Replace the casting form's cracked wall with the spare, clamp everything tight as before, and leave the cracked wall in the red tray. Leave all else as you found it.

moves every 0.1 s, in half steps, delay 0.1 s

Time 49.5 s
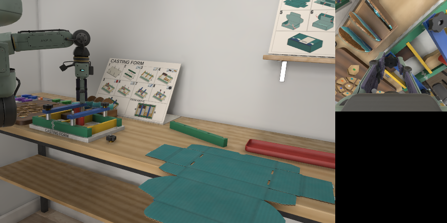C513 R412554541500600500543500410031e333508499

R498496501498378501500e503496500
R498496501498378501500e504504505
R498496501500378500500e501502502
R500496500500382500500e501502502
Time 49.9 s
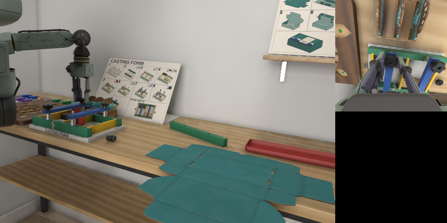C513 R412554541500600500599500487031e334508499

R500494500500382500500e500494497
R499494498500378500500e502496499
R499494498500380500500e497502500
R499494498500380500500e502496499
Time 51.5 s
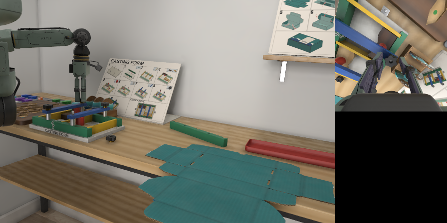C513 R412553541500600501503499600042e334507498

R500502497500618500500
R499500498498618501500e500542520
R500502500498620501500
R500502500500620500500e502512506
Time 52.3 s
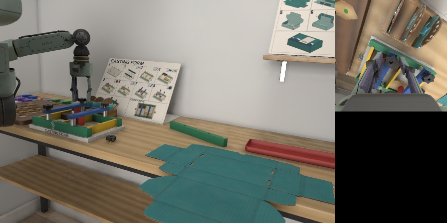C513 R412553541500600500598500479042e334516503

R499502498500620500500e500502500
R499500498500620500500e498494497
R500500500500620500500e502504503
R500500500500618500500e501502502
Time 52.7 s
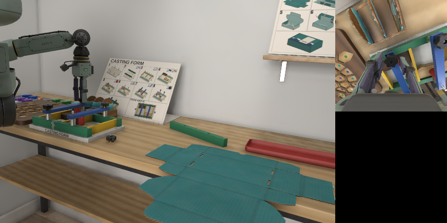C513 R412553541500600500547500412042e334516503

R501500502500622500500e501504502
R500500500500620500500e499496498
R500500500500622500500e500500500
R500500500500622500500e499496498
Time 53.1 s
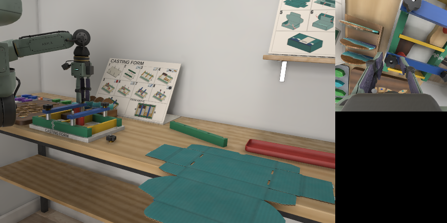C513 R412553541500600500461500408042e334516503

R500500500500620500500e500500500
R500500500500618500500e498496497
R500502500500622500500e500502500
R500500500500620500500e500508503
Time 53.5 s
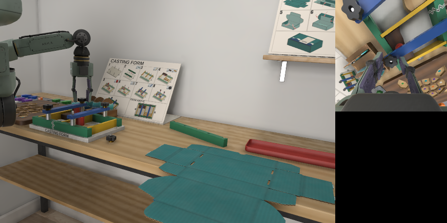C513 R412553541500600500408500461042e334515503

R500500500499620498500e501502502
R500500500500612500500e500508503
R500500500500572500500
R500500500500528500500
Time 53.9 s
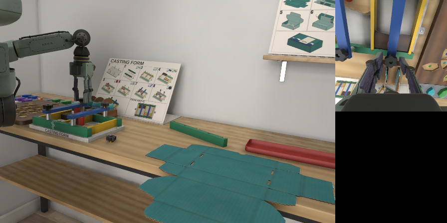C513 R412554541500600500410500544042e334518504

R500500500
hold
R500500500500498500460
R500500500500492500460
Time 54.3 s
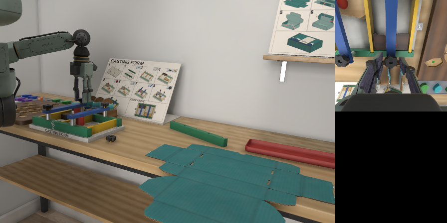C513 R412554541500600500411500546042e334518504

R500500500500480500460
R500500500500444500461e497476490
R500500500500404500500
R500498500500382500500e499454478
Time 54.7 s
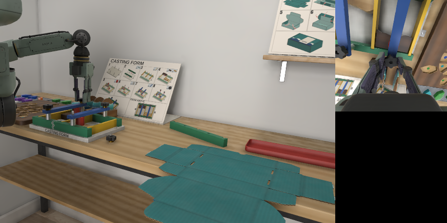C513 R412554541500600500400500508032e334514502

R500498500500380500500
R500498500500378500500
R501498502500380500500e501482492
R501498502500378500500e501500502
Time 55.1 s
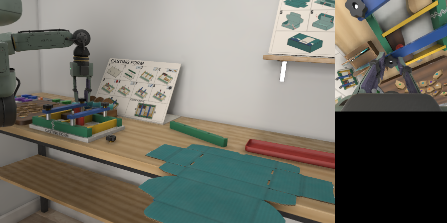C513 R412554541500600500423500436031e334508499

R501498502500380500500
R500498500500378500500e500500500
R498498501500378500500
R498498501498378501500e502504503
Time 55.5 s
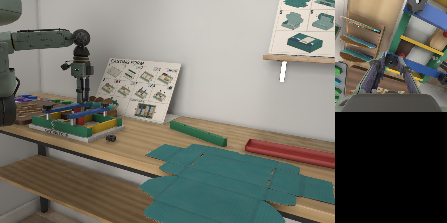C513 R412553541500600500500500400031e334507498

R498496501498378501500e502504503
R498496501500376500500e501506504
R500496500500376500500
R498496501498378501500e502496499
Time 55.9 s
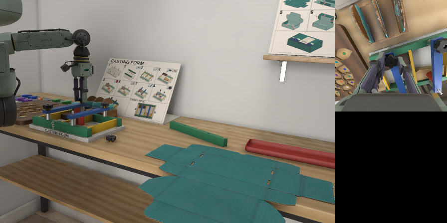C513 R412553541500600500577500436031e334508499

R498496501500378500500e502504503
R498496501500378500500e500502500
R500496500500380500500e500504503
R500496500500376500500
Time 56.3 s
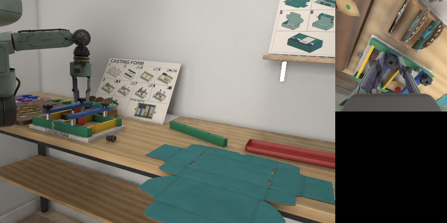C513 R412553541500600500595500530031e334508499

R499496498500378500500e500498500
R499496498500380500500
R500494500499378498500e501502502
R500494500500380500500
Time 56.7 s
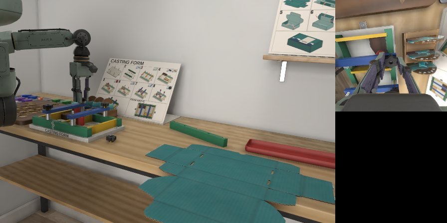C513 R412553541500600500547500589031e334506498

R500494500500388500500
R500494500500428500500
R500494500500474500500
hold
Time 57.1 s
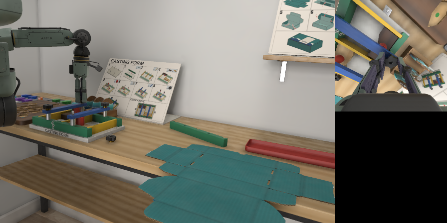C513 R412553541500600500484500599031e334503497

hold
R500494500500506500511
R500494500500518500500
R500494500500558500500
R500498497500596500500e496536518
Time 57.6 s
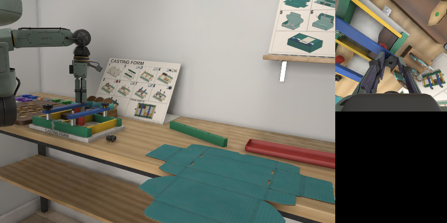C513 R412553541500600500489500599035e334504497

R500504500500616500500
R500502500500620500500e500542520
R500502500500620500500
R500502500500618500500e502528513
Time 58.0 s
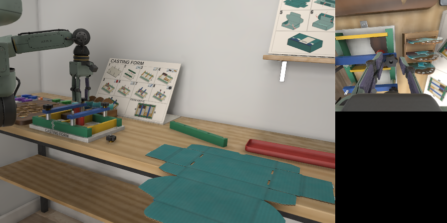C513 R412553541500600501570499571042e334515502

R500502500500618500500e500506503
R500500500500620500500e501500502
R500500500500620500500e502496499
R500502500500620500500e504500502
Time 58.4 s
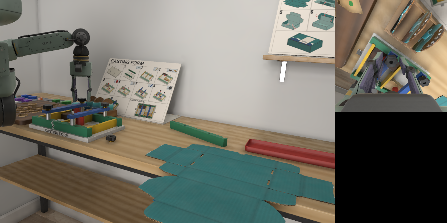C513 R412553541501600500600499504042e334516503

R500500500500618500500e502494499
R500500500500620500500e500500500
R500500500500620500500e499498498
R500500500500620500500e501508504
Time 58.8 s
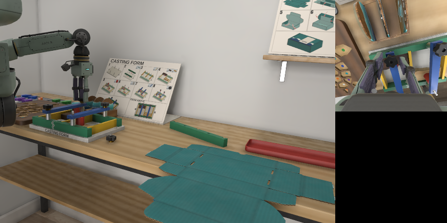C513 R412553541500600500558499419042e334516503

R500500500502620499500e500498500
R500502500502618499500e497504500
R499500498500618500500e500494497
R500500500500620500500e501502502
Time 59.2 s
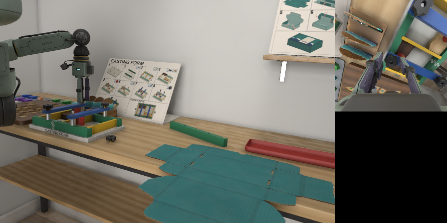C513 R412553541501600500476500403042e334516503

R500500500500620500500e500494497
R500500500500620500500e501504502
R500500500500620500500e500494497
R500500500502622499500e500506503
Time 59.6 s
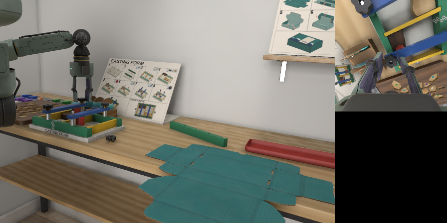C513 R412553541500600499410500456042e334516503

R500500500502620499500e499498498
R500502500500612500500e500500500
R498500501500570500500
R500500500500526500500
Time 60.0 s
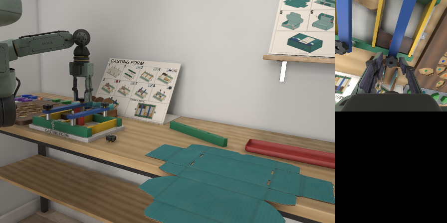C513 R412553541500600500407500536042e334516503

hold
R500500500500500500500
R500500500
R500500500500498500460
R500500500500494500460
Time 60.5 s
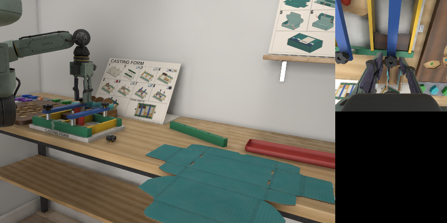C513 R412553541500600500409500541042e334517503

R500500500500482500460
R500500500500444500461e497478490
R500500500500404500500e499462483
R500500500500384500500e499456478
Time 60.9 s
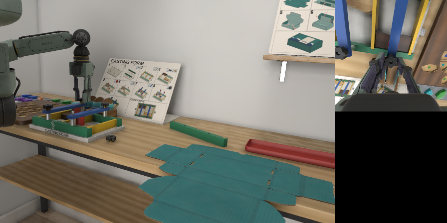C513 R412553541500600500401500513032e334512501

R500498500500382500500
R500498500500382500500e501482492
R500498500500380500500e500494497
R500498500500378500500e501500502
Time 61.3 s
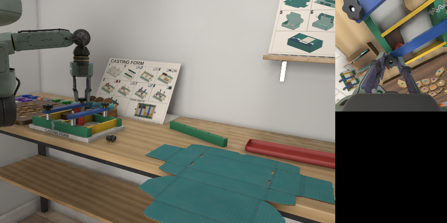C513 R412553541500600500419500442031e334508499

R501498502500382500500
R501498502500382500500e503496500
R501498502500382500500e501506504
R501498502500380500500e501502502
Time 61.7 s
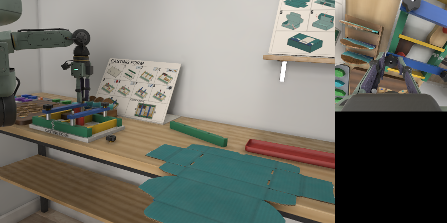C513 R412553541500600500493500400031e334507498

R501498502500378500500e503498500
R501496502500378500500e503494498
R498496501500378500500e501502502
R498496501500380500500e500498500
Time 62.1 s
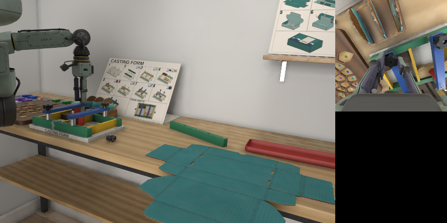C513 R412553541500600500579500438031e334507498

R498496501500380500500e500504503
R498496501499378498500
R498496501499378498500e502498499
R498496501500378500500e501502502
